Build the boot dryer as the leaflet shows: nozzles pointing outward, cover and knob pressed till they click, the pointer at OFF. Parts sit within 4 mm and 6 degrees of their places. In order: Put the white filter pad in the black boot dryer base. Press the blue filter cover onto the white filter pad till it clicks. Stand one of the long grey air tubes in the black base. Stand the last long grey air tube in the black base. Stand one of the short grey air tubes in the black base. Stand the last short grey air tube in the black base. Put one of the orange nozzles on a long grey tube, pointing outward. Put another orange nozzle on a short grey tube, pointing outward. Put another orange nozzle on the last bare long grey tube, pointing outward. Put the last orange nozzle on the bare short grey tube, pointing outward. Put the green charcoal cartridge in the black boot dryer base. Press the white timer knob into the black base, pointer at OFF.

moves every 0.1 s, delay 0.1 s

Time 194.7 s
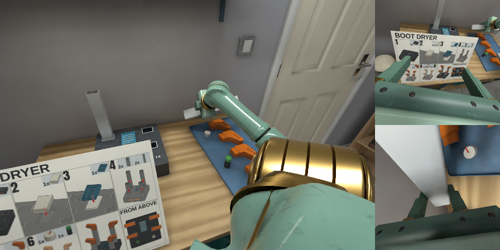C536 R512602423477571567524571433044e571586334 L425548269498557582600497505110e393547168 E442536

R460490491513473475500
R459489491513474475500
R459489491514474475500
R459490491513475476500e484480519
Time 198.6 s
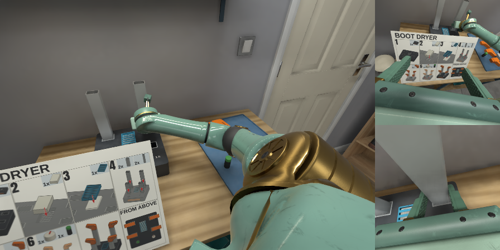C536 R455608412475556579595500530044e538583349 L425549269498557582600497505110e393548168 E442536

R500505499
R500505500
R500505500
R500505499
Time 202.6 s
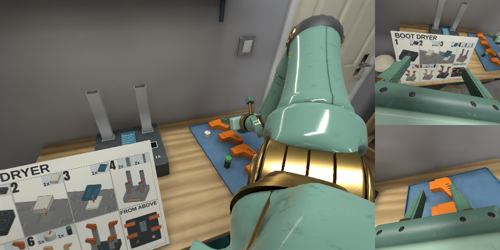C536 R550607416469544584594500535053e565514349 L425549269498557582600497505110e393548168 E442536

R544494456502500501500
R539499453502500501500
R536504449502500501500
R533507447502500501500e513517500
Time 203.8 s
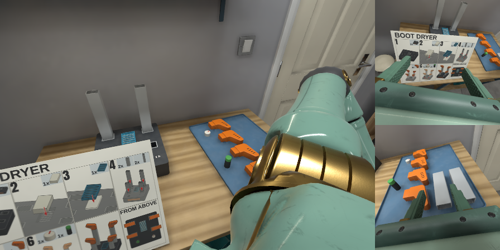C536 R597614356468540586594501535053e579542346 L425548269498557582600497505110e392547168 E442536

R497515504
R498506501
hold
hold
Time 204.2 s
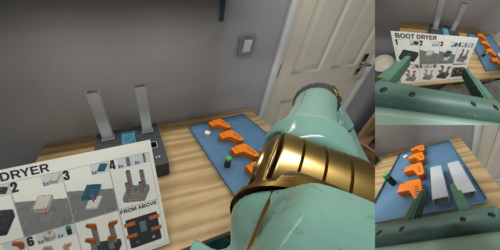C536 R597621357467539586594500535053e579548346 L425548269498557582600497505110e392547168 E442536

hold
hold
R500501500
hold
hold
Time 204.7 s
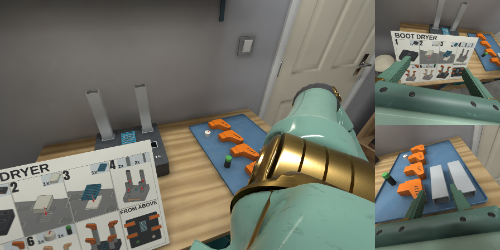C536 R597621357467539586594500535053e579549346 L425548269498557582600497505110e392547168 E442536

R499501501
R498509505500499499500
R497517509e501508498
R496520511500499500500e501508498
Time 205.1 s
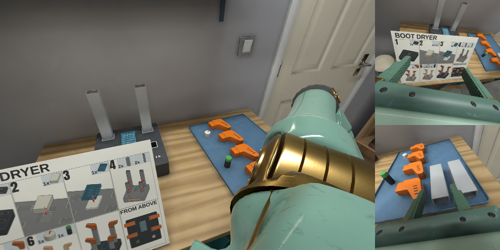C536 R596624358467539586593500536053e579550346 L425548269498557582600497505110e393547168 E442536

R497518511e501508498
R496514508
R497509506
R499505503
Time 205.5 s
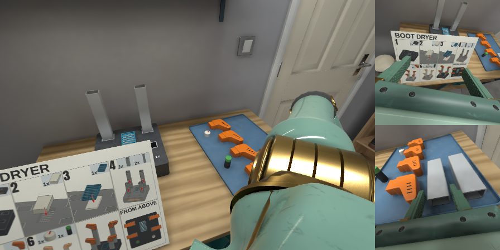C536 R594631363466539586593500537053e579553345 L425549269498557582600497505110e393548168 E442536

hold
hold
R500500500500500500460
R500500500500500500460
R500500500500500500460
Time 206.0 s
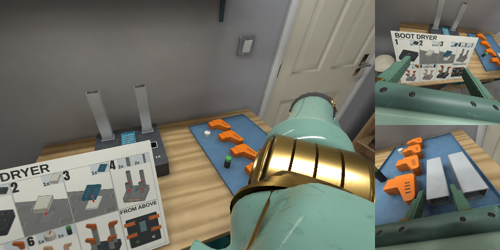C536 R594632363466539586593500537043e578554345 L425549269498557582600497505110e393548168 E442536

R500500500500500500490
R500500500500500500490
R500500500500500500490
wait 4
R500489500
R500477500
R500470499
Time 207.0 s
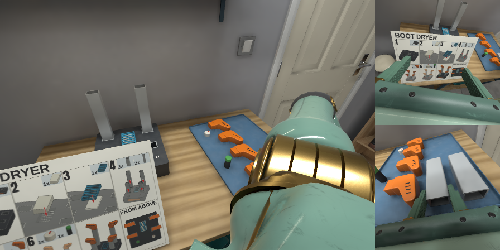C536 R594631363467539586593500536043e578552346 L425548269498557582600497505110e392548168 E442536

R500468499
R500471500
R500477501
R500487501
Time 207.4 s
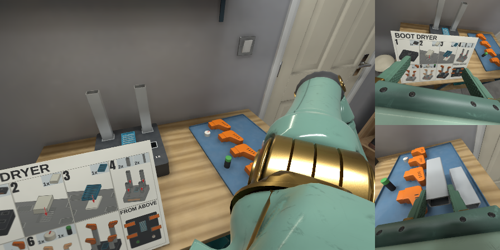C536 R594618363467540586593500536043e578541347 L425549269498557582600497505110e392548168 E442536

hold
hold
hold
R500498500 L500498499
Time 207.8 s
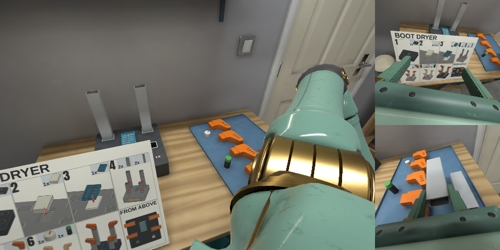C536 R594615363466539586593500537043e578538347 L425549269498557582600497505110e392548168 E442536

R500493500e502493499 L501493499e502490497
R501487499e503486498 L501486499e504481495
R501481499e504479497 L501479499e505475495
R501476499e504474497 L501475499e504472496
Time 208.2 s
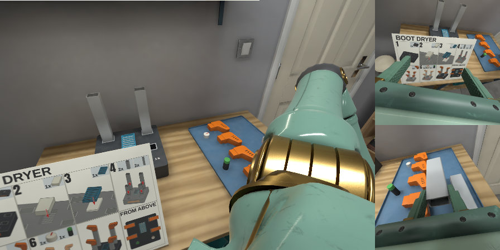C536 R593615364466539586593500537043e577539348 L424548270498557582600497505110e392547168 E442536

R500475500e503474498 L500475500e504474497
R499476500e503475498 L500477500500500500500e504476497
R500478500e504476497 L501479500e504477497
R500479500501500501500e504478497 L500480499e504478497
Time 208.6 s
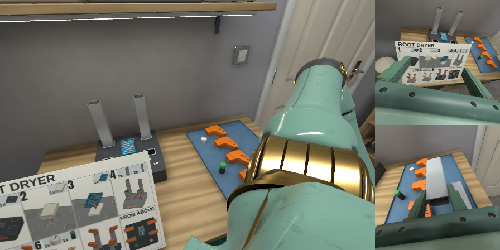C536 R591613365466539586593500537043e576536348 L422546271498557582600497505110e391545168 E442536

R500483500e503482498 L500483499e504482497
R500483500e503481498 L500483500e504482498
R500480499e503477498 L500480500e504479498
R500478499e503475498 L500479500e504478498
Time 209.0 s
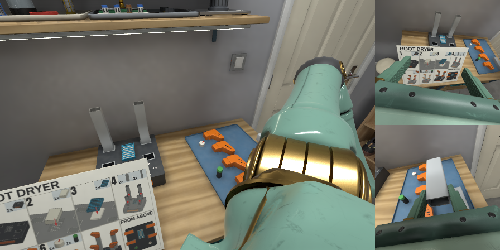C536 R588614367466538586593500537043e575535348 L420547273498557582600497505110e391544168 E442536

R500477500e502474498 L499478500e504476498
R500478500e502475498 L499479500e503478498
R500481500e502478499 L499481500e503481498
R500486500500500500500e503483499 L500486500e503483497
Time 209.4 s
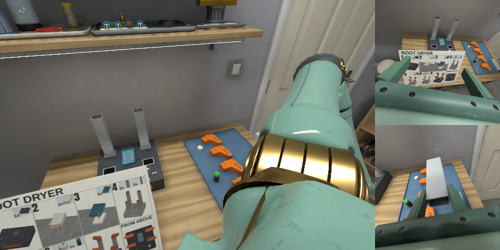C536 R587613368466538586593500537043e575534349 L417547274498557582600497505110e390543168 E442536

R500492500 L500492500e502488496
Le501496499
R500499500
hold
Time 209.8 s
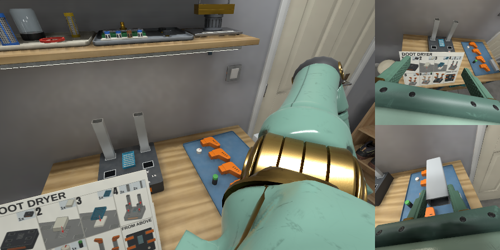C536 R586616369466539586593500537043e575534349 L416549275498557582600497505110e390544168 E442536

hold
hold
R486499500496503505500
R470499501491507512500
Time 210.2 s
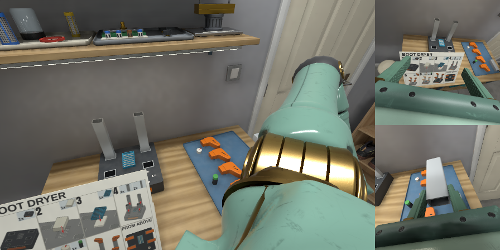C536 R585615369467539586593501536043e575534349 L416549275498557582600497505110e390544168 E442536

R460499502486511518500
R457499501483513523500
R457499501482516525500
R458500501481518526500
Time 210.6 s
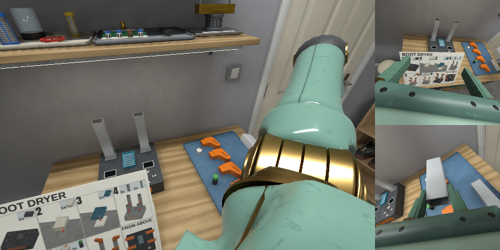C536 R568615369469548582593534515043e572524349 L416549275497557582600497505110e391544168 E442536

R460500501481520526500
R462500501481521526500
R463500500481523526500
R464499500481524526500
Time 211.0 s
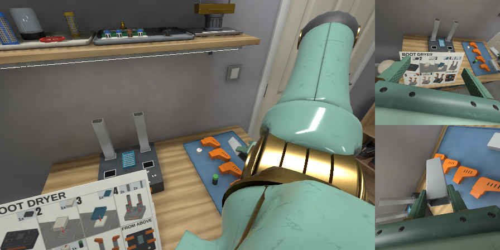C536 R551616370473560576570566473043e569514347 L416549275497557582600497505110e391544168 E442536

R465499500482525525500
R465500501482526524500e501492496
R465500501482527522500
R465499500482528522500
